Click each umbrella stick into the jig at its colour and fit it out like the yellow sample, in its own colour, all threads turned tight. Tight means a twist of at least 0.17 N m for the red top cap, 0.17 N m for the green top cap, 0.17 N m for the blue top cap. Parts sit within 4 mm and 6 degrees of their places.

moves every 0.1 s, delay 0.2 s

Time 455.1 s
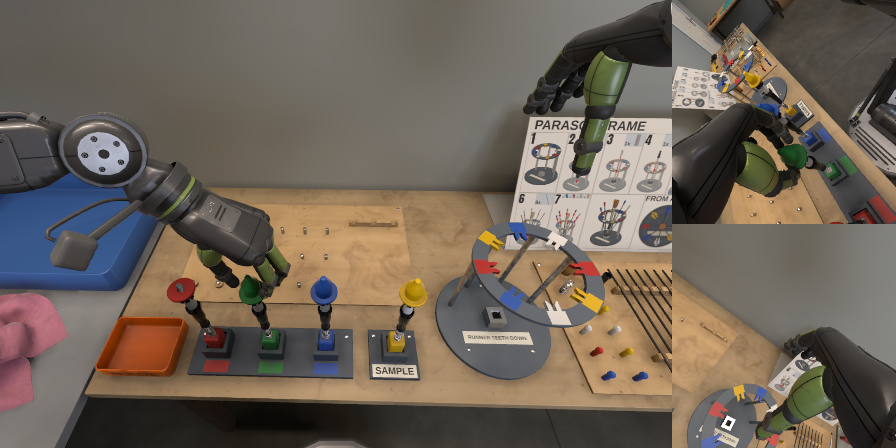C549 R563554333501600500499500600096t515488623i521606624m504606625r487607622l472604602e623541275 L470598309500600500400500505030t515476624i524431625m506431625r490460566l479461560e382536281 E500549

L500499499500489500500t500496500i500505500m500504500
L500499499500495500500t500496500i500505500m500504500
L500499499500502500500t500501500i499500500m500504500
L500499499500509500500m500504501
L500500499500523500500m500504501e502516512
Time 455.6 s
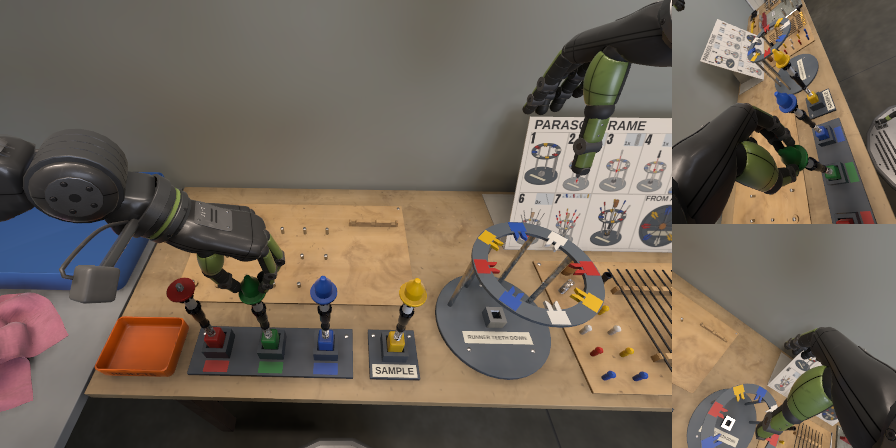C549 R563554333501600500499500600096t515488623i521606624m504606625r487607622l472604602e623541275 L470598309501600500403501476020t514472624i524437626m506437625r490460566l479461560e379532275 E500549

L500500499500538500500t501494499i500504499m500501499e505527521
L499500499500547500500t501489498i500506499m500502498r500500497l500500498
L499500499500553500500t501487497i499508498m500503497
L500499499500558500500t500487497i499509498m500504498r500500497l501500497e535505540
L501499499500560500500i499510497m500505498r500500497
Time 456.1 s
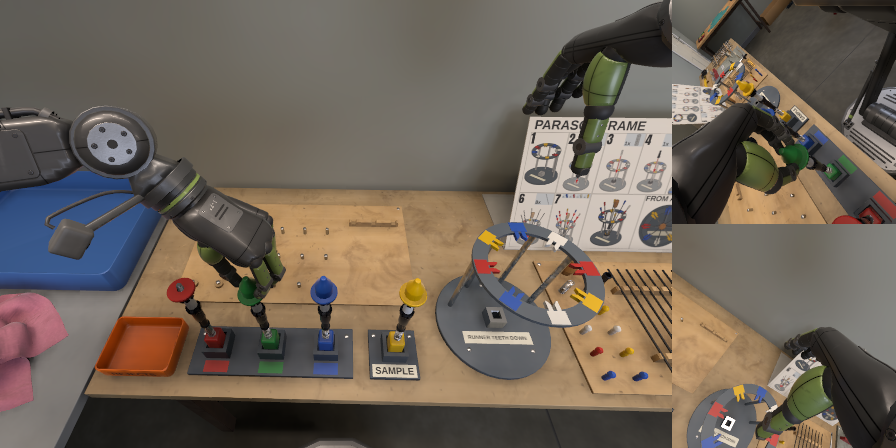C549 R563555333501600500499500600096t515488623i521606624m504606625r487607622l472604602e623541275 L470598309500600500406500535018t515470624i524436626m506439625r490460564l479461558e382540283 E500549

L501499498500561500500m500504498l501499498e544500537
L500499498500559500500r500500497l500500498
L499499499501559501500t501487496l500500498e544493526
L499499499501560501500r500499497l500500498
L499498499501553501500t501492498i499506498m500502499r500500499e535488514
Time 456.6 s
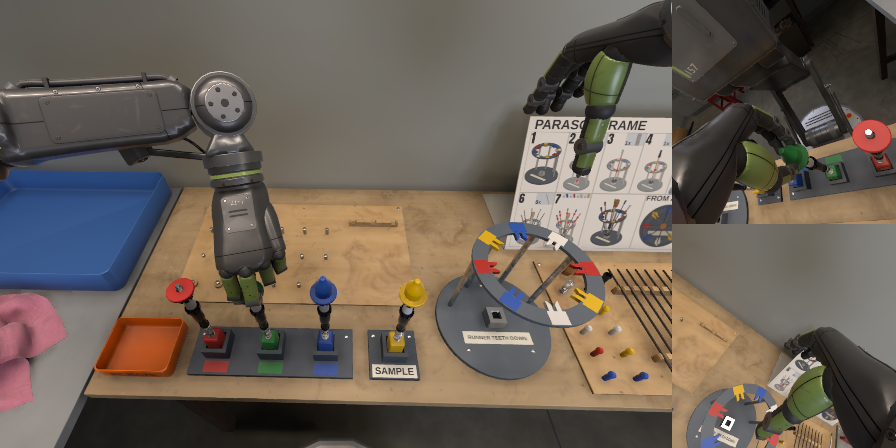C549 R563554333501600500499500600096t515488623i521606624m504606625r487607622l472604602e622541275 L470598308501600499489501599017t515470624i525437626m506440624r490460560l479460555e402542302 E500549

L499498499500530500500t500498500i500501500m500501500r500500501l500500501
Lt500502500i500499500m500499500
Lt500503500i500497500m500496500
L498499499501499500500t500505500i500494500m500493500r500500501
Lt500505500i499495500m500493501r500500502l500500502
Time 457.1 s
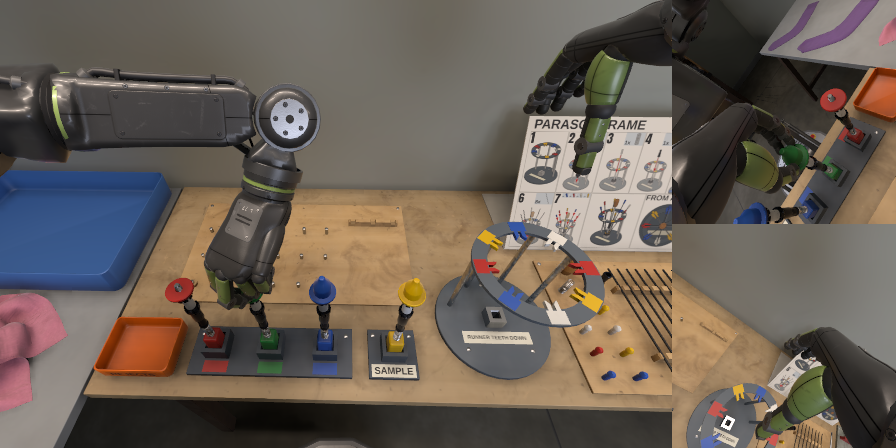C549 R563554333501600500499500600096t515488623i521606624m504606625r487607622l472604602e622541275 L470598308500600499547501588020t515472625i525435626m506439624r490460560l478460555e416539309 E500549

L499500499t500502500r500499503l500500503
L499500499500493500500i499500500r500499503
L498500500500471500500r500500503e484499493
L498500500500450500500r500500502l501500501
L497499500500442500500r500500502l501500501e462501480
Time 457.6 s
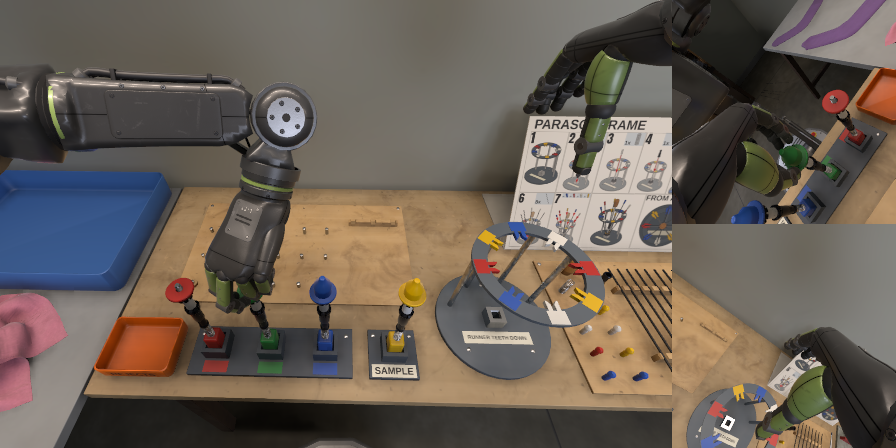C549 R563554333501600500499500600096t515488623i521606624m504606625r487607622l472604602e622541275 L470598308500600500538500592030t515476624i524430626m506431625r490459563l478460558e415539309 E500549

L498499499500441500500
L499499499501440500500l500500501e458499470
L499500499500441499500
L499499500501441499500e460496461
L499499499501443500500
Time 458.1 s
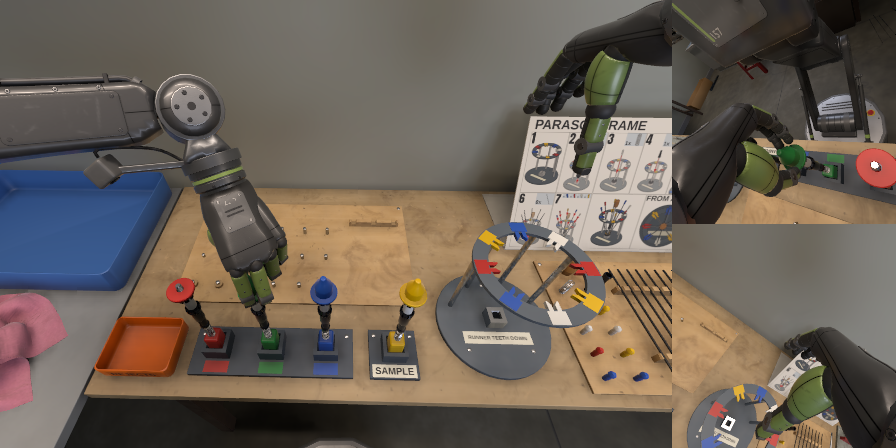C549 R563554333501600500499500600096t515488623i521606624m504606625r487607622l472604602e623541275 L469599309499600500437499577030t515476624i524431626m506431625r490459566l479460559e396539297 E500549

L499498499500449499500e475490465
L499499499500454499500
L500499499500463499500t500495500i500507500m500505500
L501499498500476499500
L501499499500487500500t500495500i500507500m500505500
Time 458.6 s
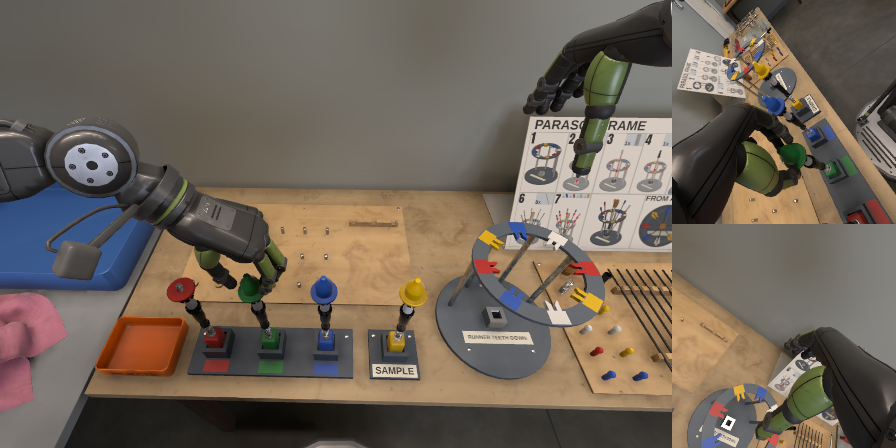C549 R563554333501600500499500600096t515488623i521606624m504606625r487607622l472604602e623541275 L469598309500600500400500493030t515476624i524431626m506431625r490459566l478460559e381535279 E500549

L500499499500494500500t500495500i500502499m500505500
L499499499500500500500t500500499m500505500
L499499499500508500500t500499499i500503499m500501499
L500500499500520500500t501493498i499506499m500502498r500500499
L500500499500534501500t501486497i499508499m500504498r500500497l500500498
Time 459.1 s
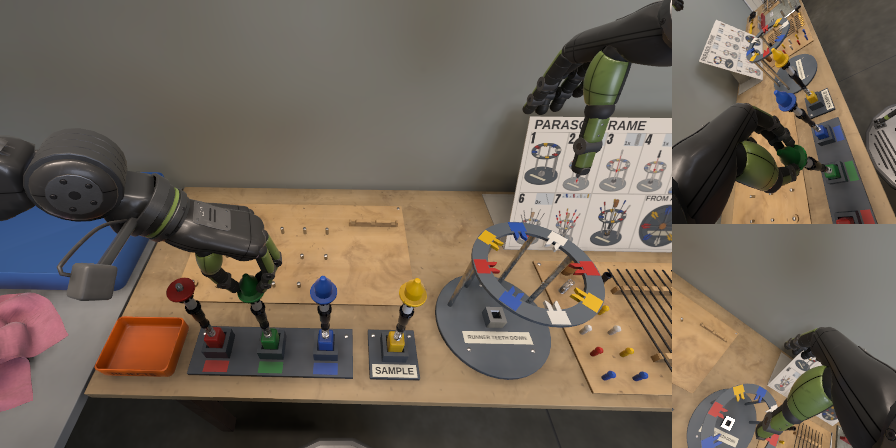C549 R563554333501600500499500600096t515488623i521606624m504606625r487607622l472604602e623541275 L469598309501600499402500478020t515472624i524437625m507438626r490459566l478460559e379533275 E500549

L500499499500543501500t501483496i499509498m499505498l501500497
L501499499500551500500t501485496r500500497e522510533
L501500498500556499500m500506498r500500497l501499498
L501500498500559500500r500500497l500500498e539504540
L501499498500560500500m500505498r500500497l500500498
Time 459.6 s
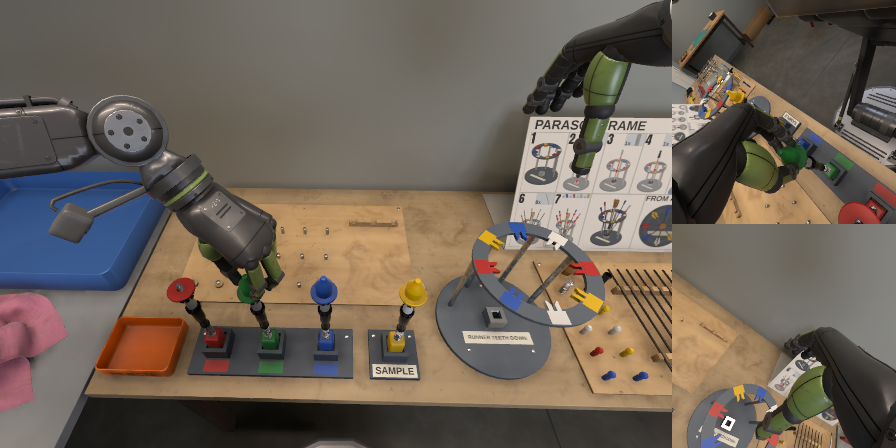C549 R563554333501600500499500600096t515488623i521606624m504606625r487607622l472604602e623541275 L469599309500600499413500549017t515470624i525438626m506438625r490459562l479460556e385539286 E500549

L500499498500560500500e544499533
L499499498500560500500r500499497l500499498
L499499499501560501500e543496523
L499499499501557501500t500488497i498508497m500504498e539492517
L499499499501536501500t500496499i499503499m500502499r500501501l500501500
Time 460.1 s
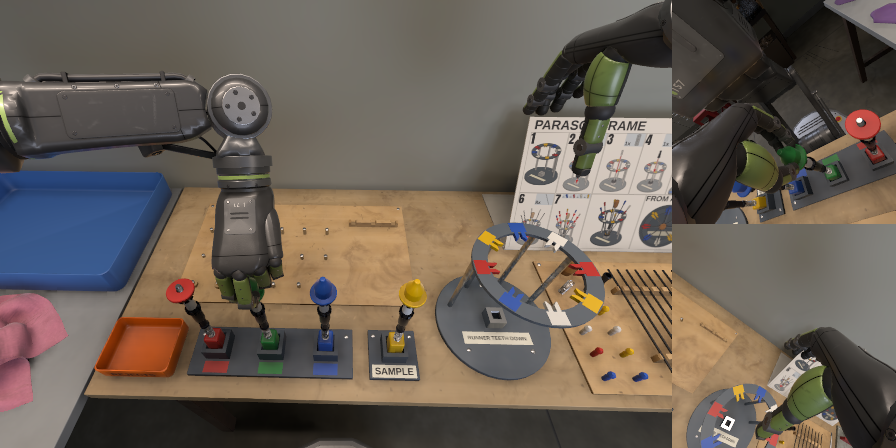C549 R563555333501600500499500600096t515488623i521606624m504606625r487607622l472604602e622541275 L469599308500600499505501600017t516470624i525438626m506439625r490459558l479459553e406540304 E500549

Lt500501500i500499500m500499500l500501501e509494502
Lt500503500i500497500m500497500
L498499500500500500500t500504500i500495500m500495500
Lt500506500i500492500m500493500r500500503l500500502
Lt500503500i499495500m500495500r500500504l501501504
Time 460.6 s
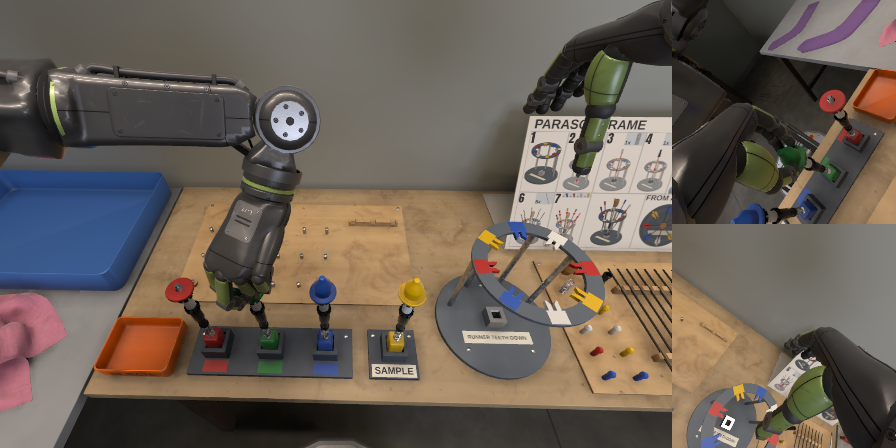C549 R563554333501600500499500600096t515488623i521606624m504606625r487607622l472604602e622541275 L469598308499600500546501589022t515473625i525436626m506436625r491460559l478460554e416537309 E500549

Lt500501500r500501503
Lt500499500i499501499r500500502l500500503
L499499498501489499500r500500502l500500502
L499498498501466499500e478501491
L498498498500448499500r500500502
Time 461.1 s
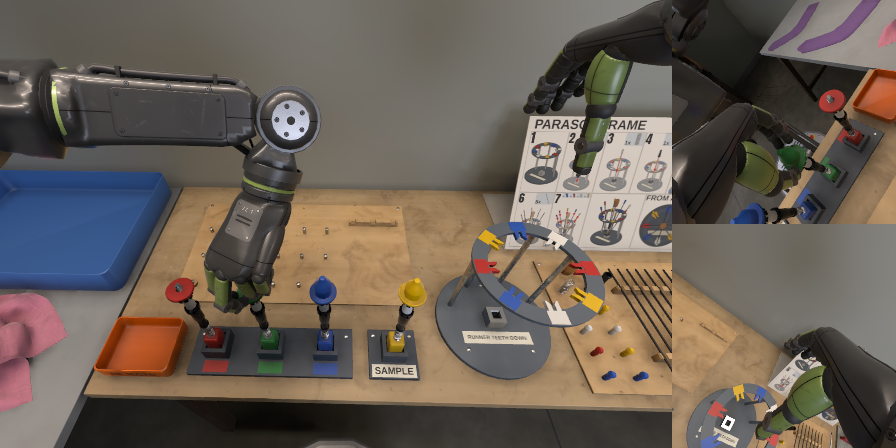C549 R563554333501600500499500600096t515488623i521606624m504606625r487607622l472604602e622541275 L469598309499600500545501589031t515476624i523431625m506430625r491460563l479461558e416537309 E500549

L498499499500441499500l500500501e461501479
L498500499500440499500r499500502
L499499500500440499500e457499468
L499499499500441499500
L499499499500441500500e462495461
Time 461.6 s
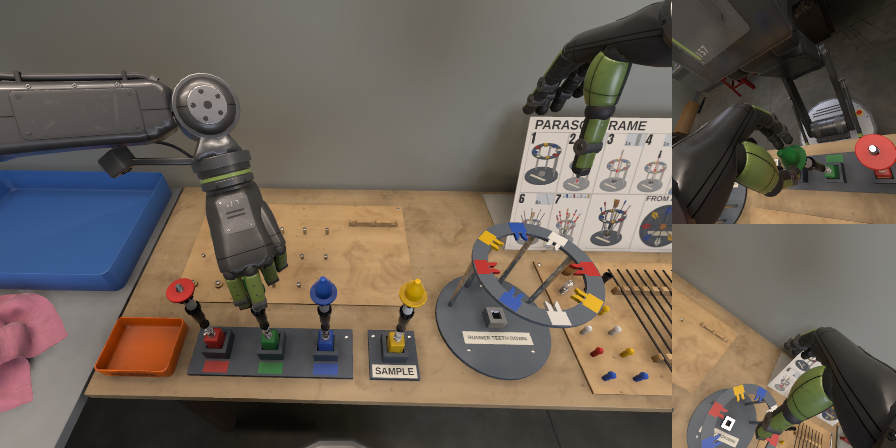C549 R563554333501600500499500600096t515488623i521606624m504606625r487607622l472604602e623541275 L470598308500600500452500588030t515476624i523431625m506430625r490460566l478461560e399538299 E500549

L499499499500444499500
L499499499500450499500e477490466
L500499499500455499500t500497500i500501500m500502500
L501498499500465499500t500495500i500504500m500504500
L501498499500478499500t500495500m500504500e494498490
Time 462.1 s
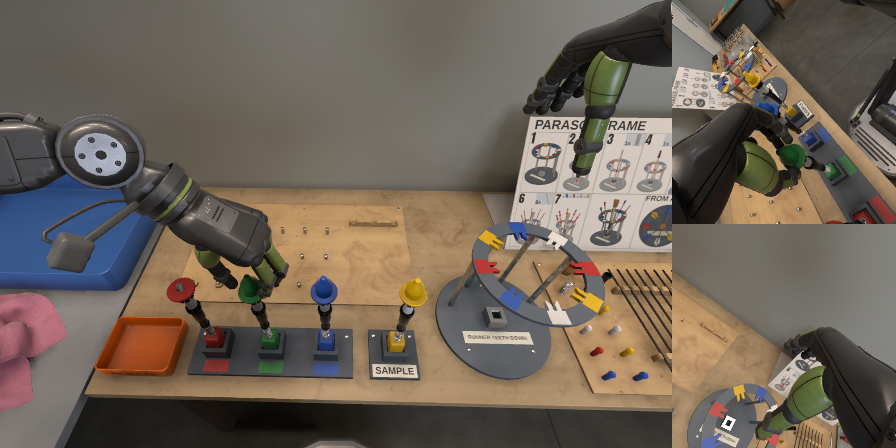C549 R563554333501600500499500600096t515488623i521606624m504606625r487607622l472604602e623541275 L469598309500600500400500505030t515476624i523431625m506430625r490460566l478461560e382535280 E500549

L500499499500489500500t499495500i500504500m500505500
L499499499500495500500t499500500i500504500m500505500
L499500499500502500500t500501500i500504500m500505500
L500500499500510500500t500495499i500501500m500501500
L500500499500523501500t501488497i500501499m500501499r500499498l501500498
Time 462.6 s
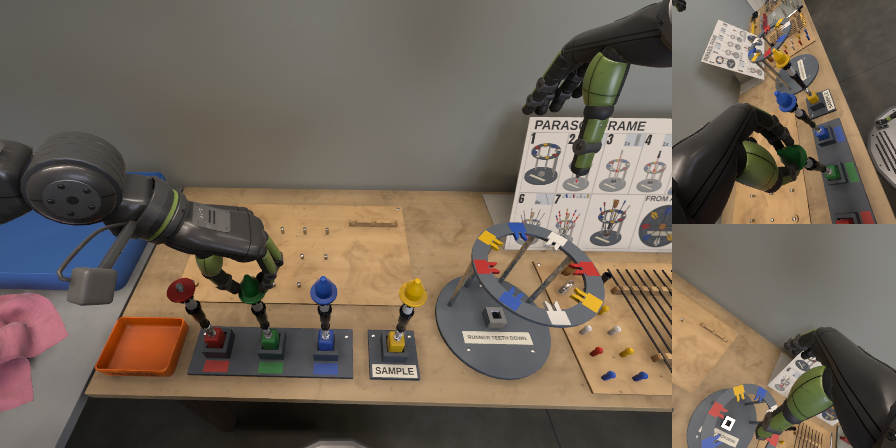C549 R563555333501600500499500600096t515488623i521606624m504606625r487607622l472604602e623541275 L469598309501600500403501476021t515472625i524436625m506437625r490460566l478461560e379533275 E500549

L500500499500536501500t501482495i499503499m500503498r500500497
L500500499500545500500t500490497m500503498l501500497
L501499499500552500500m500505498r500500497
L501499498500557500500i499506498r500500497l501500497e532508539
L501499498500560500500t500489497i499506498m500506498r500500497
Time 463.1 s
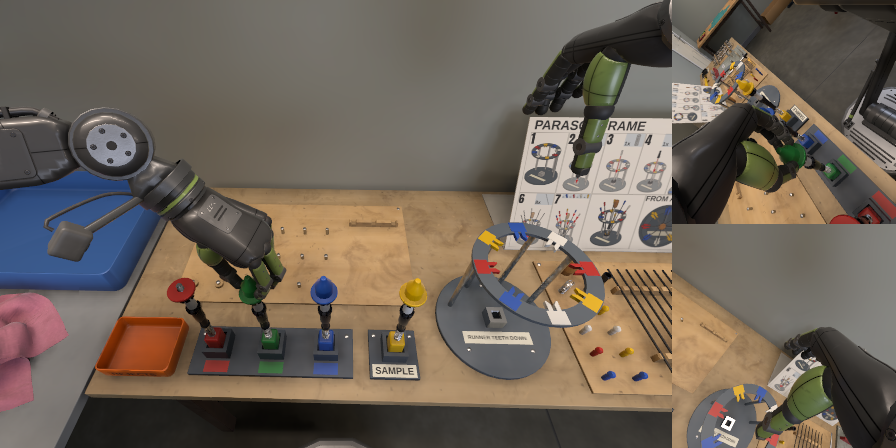C549 R563555333501600500499500600096t515488623i521606624m504606625r487607622l472604602e623541275 L469599309500600500406500533018t516469624i523435625m506436625r490460564l479461557e382538283 E500549

L501499498501560500500t500487496i499506498r500500497l500500498e543501537
L500499498501560500500r500499497l500500498
L499499498501560501500l500499498e544496527
L499499498501560501500r500499498l500499498
L499498499501554501500t500491498i500504499m500504499e538491516
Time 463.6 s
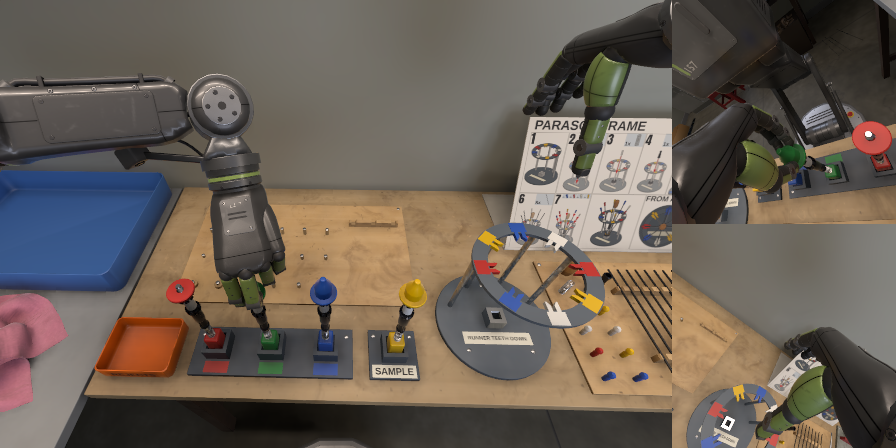C549 R563555333501600500499500600096t515488623i521606624m504606625r487607622l472604602e623541275 L470599308501600500487501599017t516469624i523436625m506437625r490460559l479461554e402541302 E500549

L499498499500533501500t500498500i500501500m500501500r500500501l500501501
Lt500501500i500499500m500499500l500501501
Lt500503500i499497500m500497500
Lt499503500i500496500m500496500
Li500497500
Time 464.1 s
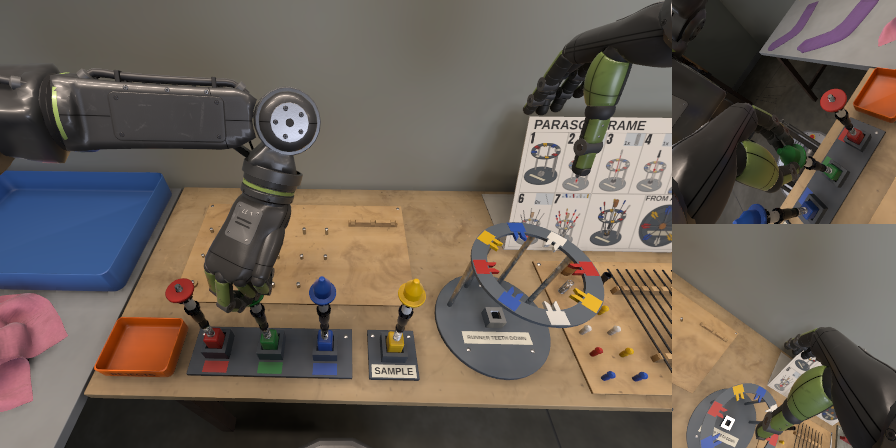C549 R563555333501600500499500600096t515488623i521606624m504606625r487607622l472604602e622541275 L470599308500600499547501588021t516471624i523434625m506436625r490460559l478461553e416538309 E500549

Lt500502500i500499500m500497500r500500501l501500502
L499500499501494500500t499502500r500500502l500500503
L499500499501473499500t499502500l500500503e484499493
L499500498500451499500r500500502l500500503
L499499499500442499500r500500502l501500503e462501480
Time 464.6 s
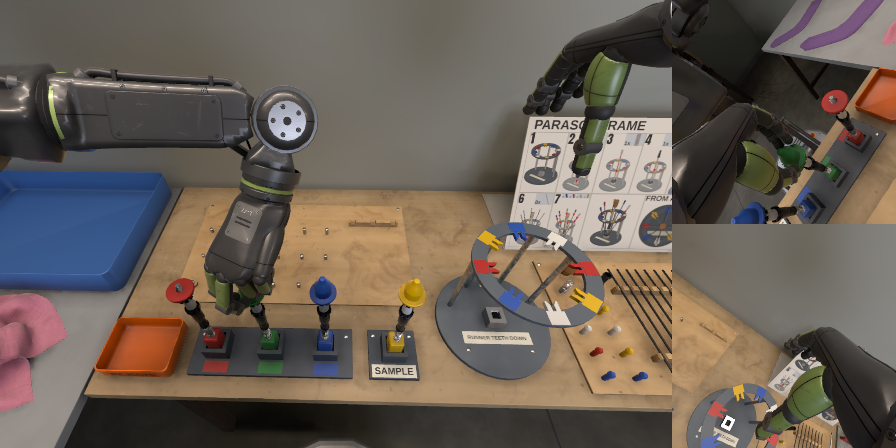C549 R563555333501600500499500600096t515488623i521606624m504606625r487607622l472604602e622541275 L469599308500600500540500592028t516474624i523431625m506431625r490460561l478461555e415538308 E500549

L499499499500440499500t500501500i501500500r500500502
L499499499500441499500r500500502l501500502e458499470
L499499499499441499500r500500502l500500501
L499499499500440499500r500500502e459496460
L499499499500442499500r500500502
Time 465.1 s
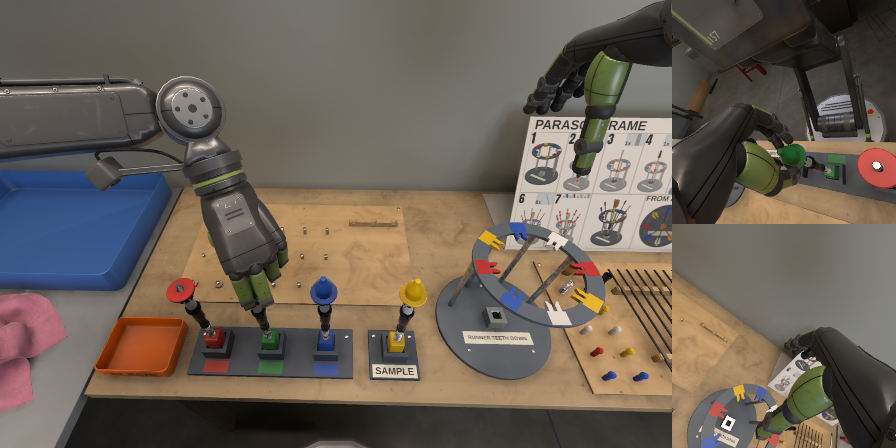C549 R563554333501600500499500600096t515488623i521606624m504606625r487607622l472604602e623541275 L470599308500600500439500579029t515475624i524431625m506431625r490460564l479461559e396538297 E500549

L499499499500448499500e475491465
L499499499500455499500
L500498499500463499500t500495500i500505500m500505500
L501498499500474499500
L500499499500485500500t500495500i500505500m500505500
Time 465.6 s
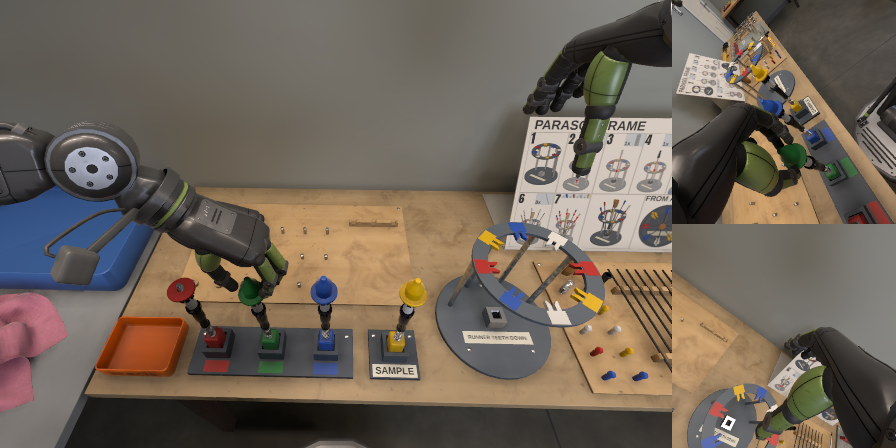C549 R563554333501600500499500600096t515488623i521606624m504606625r487607622l472604602e623541275 L469599309501600500400501495029t515475624i524431625m506431625r490460566l479461559e381535279 E500549

L500500499500492500500t500498500i500505500m500505500e498502498
L500500499500499500500t500501500i499500500m500505500
L499499499500507500500m500506500
L499500499500517501500t501494499i499503499m500501499e501512508
L500500499500531501500t501488497i500506499m500502498r500500498l500499498e505525518
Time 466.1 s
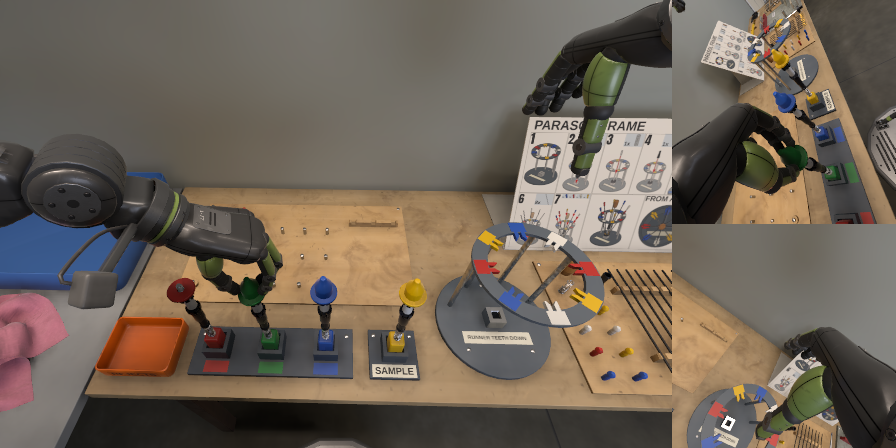C549 R563555333501600500499500600096t515488623i521606624m504606625r487607622l472604602e623541275 L470599309501600500403501477020t515473625i524436626m506439626r490460566l479461559e378534275 E500549

L500500500500542501500r500500497l501500497e509532526
L500500500500550500500t500488497i499506498m500504498l501499497
L500500500500556500500t500488497i498508498m500505498r500500497l501499498
L501499500500559500500t500487497m500506498r500500497l500500498
L501499499500560500500t500486496i499509497r500500497l500500498e543500539
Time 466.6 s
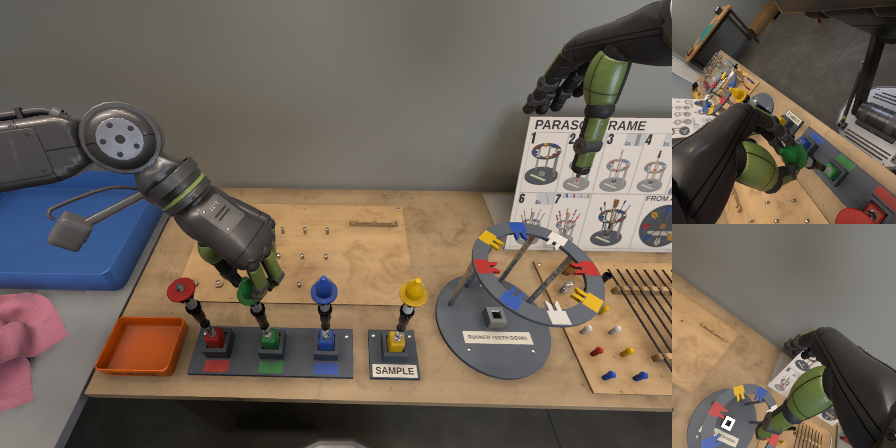C549 R563554333501600500499500600096t515488623i521606624m504606625r487607622l472604602e623541275 L469599309500600500411500545017t516470624i524437626m506439625r490460563l479460556e383544285 E500549

L500499499500560500500r500500497l500500498
L499499499501560501500l500499498e544492529
L499499498501560501500r500499497l500499498
L499499498501559501500t500488497i498508498e542481518
L499499499501541501500t500494499i499503499m500502499r499500500e530476509
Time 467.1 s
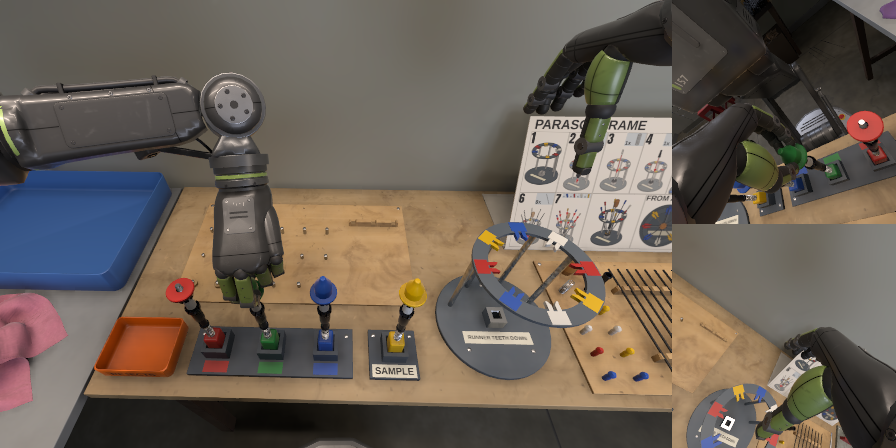C549 R563554333501600500499500600096t515488623i521606624m504606625r487607622l472604602e622541275 L470599309501600500501500600017t515470624i524437625m506439625r490460559l479459553e404545304 E500549

L498498499501517501500t500501500i500499500m500499500r500501502l500501501
L498499499t500502500i500498500m500497500
Lt500504500i500496500m500496500
Lt500505500i500495500m500492500r500500502l500500502
Lm500494500r500499503l500500503
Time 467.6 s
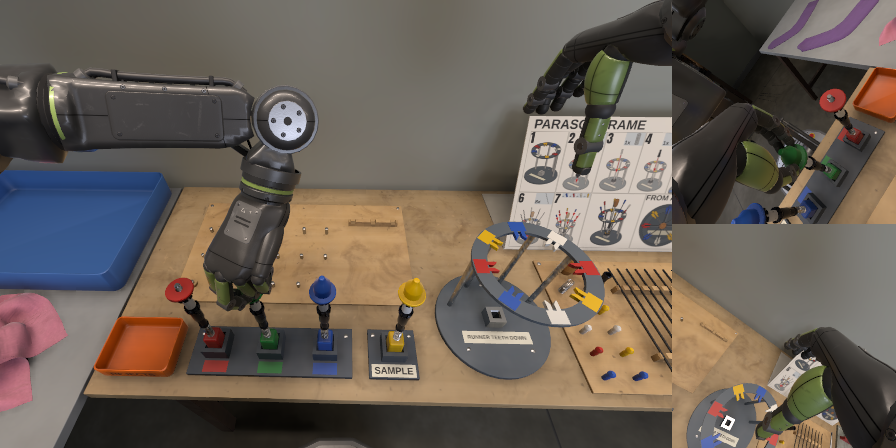C549 R563554333501600500499500600096t515488623i521606624m504606625r487607622l472604602e622541275 L469598308500600500546500589021t515473625i524435626m506437625r490460559l478460553e415539309 E500549

L500499499t500501500r500500504l500500503
Lr500500504l500500503
L499499499500493500500r500500502
L498499499500471500500i499500500r500500502l501501503e484499493
L498498500500451500500l501501502
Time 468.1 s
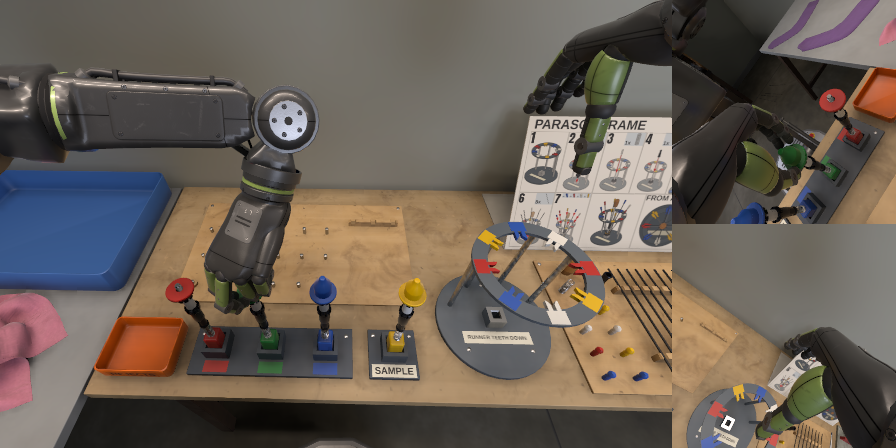C549 R563554333501600500499500600096t515488623i521606624m504606625r487607622l472604602e622541275 L470598309500600500545500589030t515476625i524431626m506430625r491460564l478460557e416539309 E500549

L498498500500442500500e462501480
L499499499500441499500
L499499499500442499500e456500469
L499499499500441499500
L499499499500441500500e460495461
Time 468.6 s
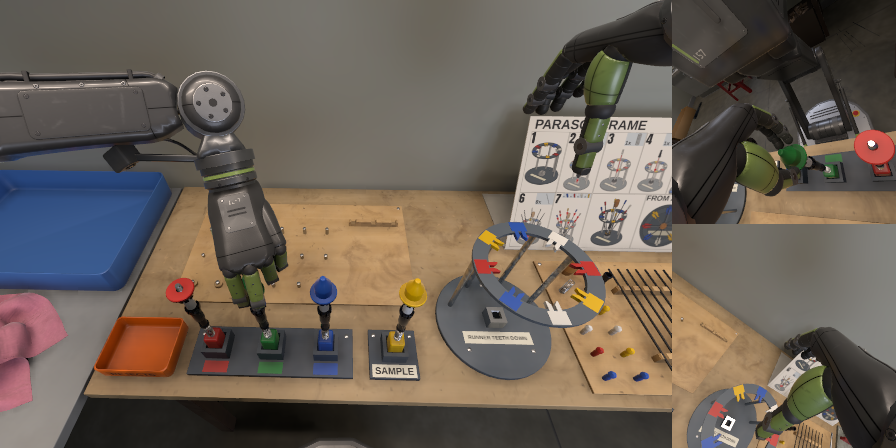C549 R563554333501600500499500600096t515488623i521606624m504606625r487607622l472604602e623541275 L470598309499600500455500589030t515476625i523430626m506430625r491460565l479461560e400539300 E500549

L499500499500443500500
L499499499501448499500e474491464
L499499499501454499500
L500499499500464499500t500494500i500506500m500505500
L501499499500477499500
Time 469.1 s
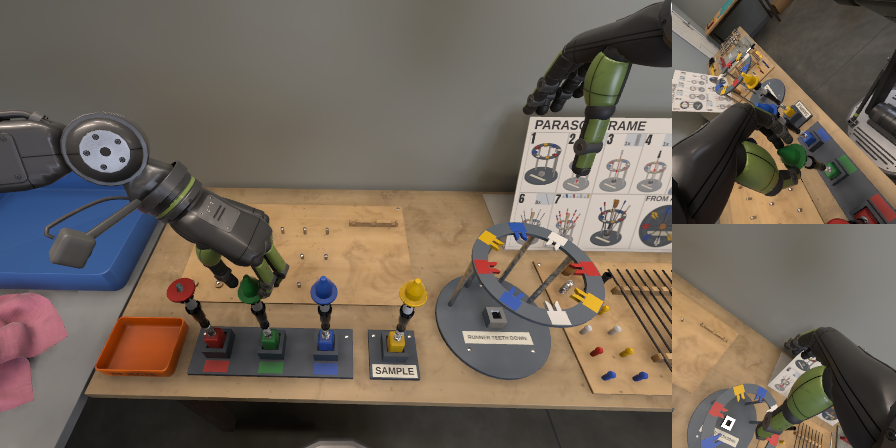C549 R563554333501600500499500600096t515488623i521606624m504606625r487607622l472604602e623541275 L469599309500600500400500508030t515476625i523431626m506430625r491460565l479461560e382536281 E500549

L500499499500487500500t500494500i500506500m500505500e500493495
L500499499500494500500t499500500i500506500m500505500
L500499499500501500500i500501500m500505500
L500499499500508500500i500501499m500505500
L500500499500519500500t501494499i500504499m500501500
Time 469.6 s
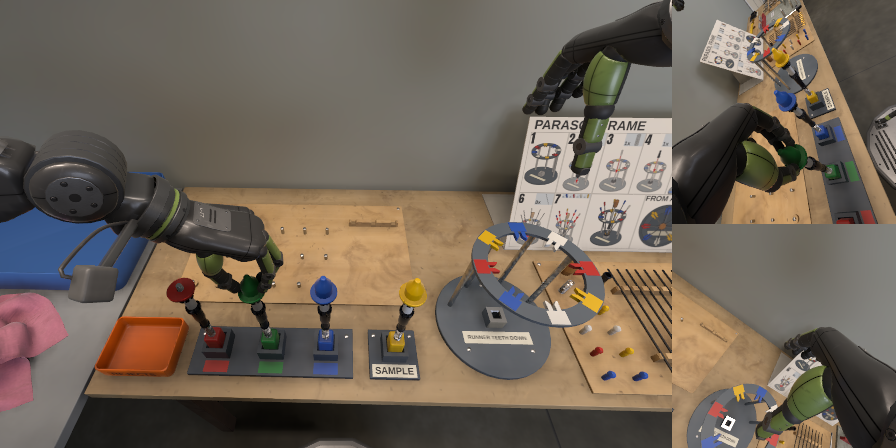C549 R563554333501600500499500600096t515488623i521606624m504606625r487607622l472604602e623541275 L469599309501600500403501477020t515472625i524437626m506437626r491460565l479461560e379533275 E500549

L499500498500533501500t501488497i499507498m500502498r499499499l500500498
L500500498500544501500t501486496i499508498m500502498r500500497
L501499499500551500500t500488497m500504498r500500497l501500497
L501499499500557499500t500488497i499509498r500500497e532508539
L501499498500559500500t500487496m499505498r500500497l501499497
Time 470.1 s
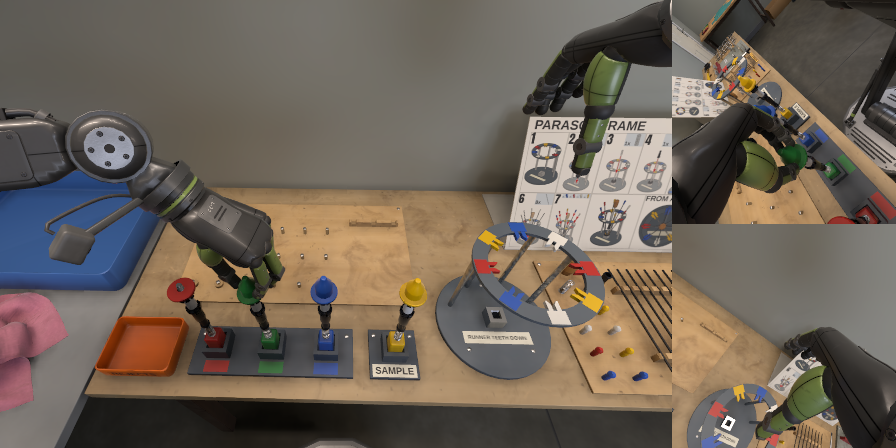C549 R563554333501600500499500600096t515488623i521606624m504606625r487607622l472604602e623541275 L469599309500600500405500530017t515471624i524437626m506439625r490460564l479461558e382537282 E500549

L501499498500560500500t501485496i498510497r500500497e542500537
L500499498500560500500m500505498r500500497l500500498
L500499499501560500500r500499497l500500498e544499528
L499498499501560501500l500500498
L499498499501557501500t501488497i499508498e539492517
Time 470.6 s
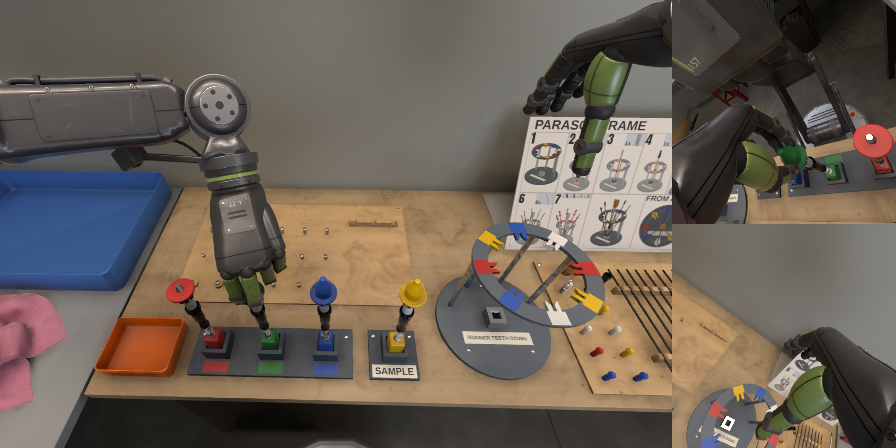C549 R563555333501600500499500600096t515488623i521606624m504606625r487607622l472604602e623541275 L470599308501600499483501599017t515470624i524438626m506439625r491460559l479460554e401540301 E500549

L499498499501537501500t500495499i499503499m500502499r500500501l500500501
Lt500501500i500499500m500499500r500501501
Lt500503500i500497500m500497500
L498499499500499500500t500504500i500496500m500495500
Lt500506499i499493499m500493500r500500502l500500502
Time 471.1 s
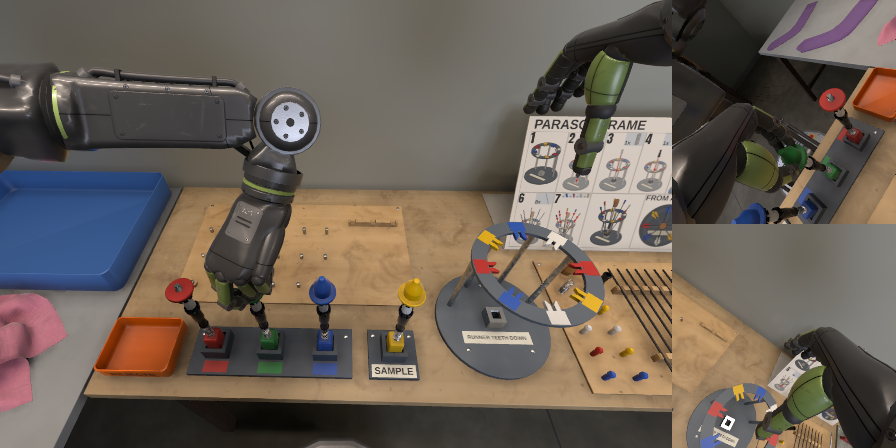C549 R563554333501600500499500600096t515488623i521606624m504606625r487607622l472604602e622541275 L470598308500600500547500588020t515472625i524436626m507438625r491460559l479460554e416538309 E500549

Lt500503499i499495499l500501504
Lt500501500i500498499r499499504
L499499500500493500500r499500504l500500504e497496498
L498499500500474500500r500500504l501500502
L497499500500457500500r500500502
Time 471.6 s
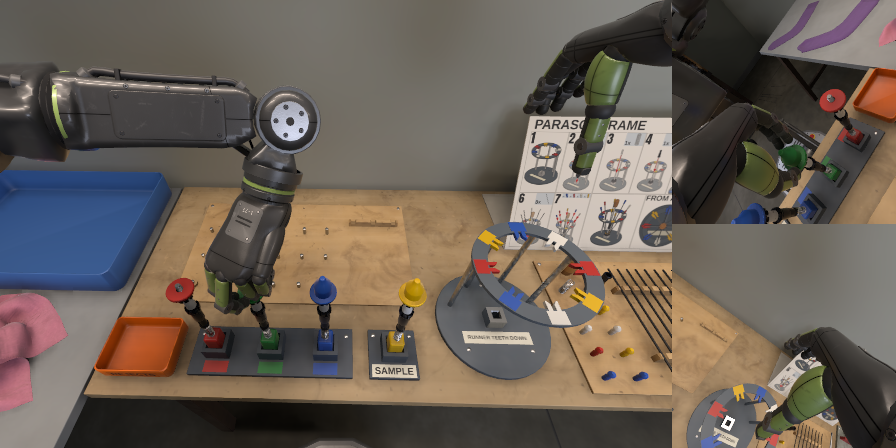C549 R563554333501600500499500600096t515488623i521606624m504606625r487607622l472604602e622541275 L470598308500600499546501589031t515477624i524430625m507430625r490460562l478461557e416538309 E500549

L497500499500451499500r500500502e467503484
L498500499501449499500
L499499498500448500500e463498475
L500499498500447500500
L500499499500448500500l500500501e463498468
